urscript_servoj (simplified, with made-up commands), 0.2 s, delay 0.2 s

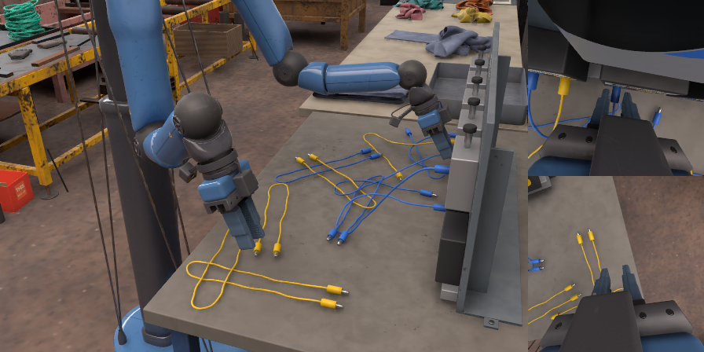R joints 41 1 124 13 -106 -30, 408 -440 172, 37 -3 -93, -9 -100 0, 24. L joints 1 22 75 0 -68 -1, 679 221 77, 49 0 -87, 0 -100 0, 24. Torso joints 775. Base. Camera 732 -1136 681, -35 82 -46, 93 37 -4
right: servoj([0.7241, 0.0239, 2.1558, 0.2341, -1.8587, -0.5292])
right: rq_move(189)
left: servoj([0.0119, 0.3857, 1.3172, 0.0083, -1.1946, -0.0091])
left: rq_move(189)
set_torso([0.775])
set_base([0.000, 0.000, 0.0000])

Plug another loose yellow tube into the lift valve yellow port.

right: servoj([0.6101, -0.1273, 2.2442, 0.1209, -1.7243, -0.2675])
left: servoj([0.0308, 0.3016, 1.4941, 0.0175, -1.2951, -0.0274])
